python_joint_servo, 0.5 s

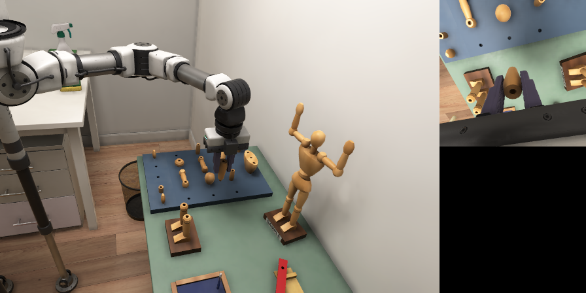R joints -44 86 85 101 94 96 24, 749 -54 931, 1 0 -100, 99 16 1, 25. Torso joints 665. Base. Camera 600 -674 1457, 17 80 -58, 99 -13 11
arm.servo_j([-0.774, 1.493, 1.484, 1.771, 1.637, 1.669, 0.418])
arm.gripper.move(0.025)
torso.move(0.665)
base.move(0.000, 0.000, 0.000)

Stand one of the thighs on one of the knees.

arm.servo_j([-0.732, 1.497, 1.482, 2.041, 1.599, 1.684, 0.105])
arm.gripper.move(0.000)
